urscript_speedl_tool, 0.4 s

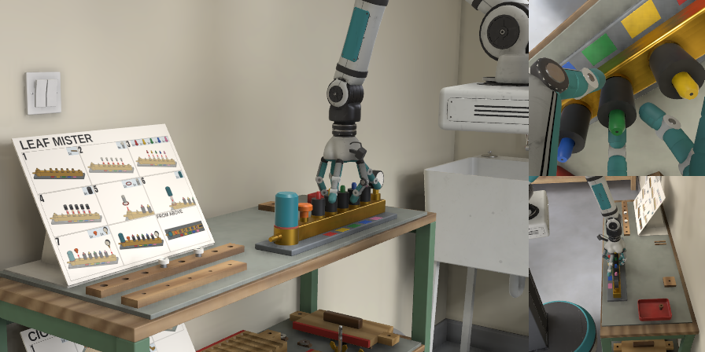R 196 348 1891, 0 100 0, -81 0 58, 44, tips 0 -30 147, 111 -36 131, 18 24 147, -17 24 146, -112 -36 129. Camera 441, 0 16 99, 100 -1 0

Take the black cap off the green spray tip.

speedl(in_tool([0.000, 0.000, 0.000, 0.00, 0.00, 0.00]), a=5)
rq_move(214)
set_thumb([0.000, 0.026, 0.001])
set_index([0.000, 0.000, 0.000])
set_middle([-0.016, -0.022, 0.000])
set_ring([0.013, -0.021, 0.000])
set_little([0.000, 0.000, 0.000])
